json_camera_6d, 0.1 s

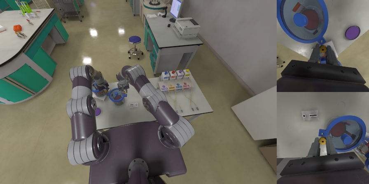R -131 -2 925, 0 53 85, -96 24 -15, 23. L -318 -9 928, 0 52 85, -81 50 -31, 24. Base. Camera 970, 0 -53 -85
{"right": {"position": [-0.131, -0.002, 0.925], "rotation": [0.281, 0.813, -0.511, -0.960, 0.238, -0.149], "gripper": 0.023}, "left": {"position": [-0.318, -0.009, 0.928], "rotation": [0.588, 0.690, -0.422, -0.809, 0.499, -0.310], "gripper": 0.024}, "base": [0.000, 0.000, 0.000]}

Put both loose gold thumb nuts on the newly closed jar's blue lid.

{"right": {"position": [-0.131, 0.000, 0.925], "rotation": [0.281, 0.813, -0.511, -0.960, 0.238, -0.149], "gripper": 0.020}, "left": {"position": [-0.316, -0.008, 0.929], "rotation": [0.588, 0.690, -0.422, -0.809, 0.499, -0.311], "gripper": 0.020}, "base": [0.000, 0.000, 0.000]}
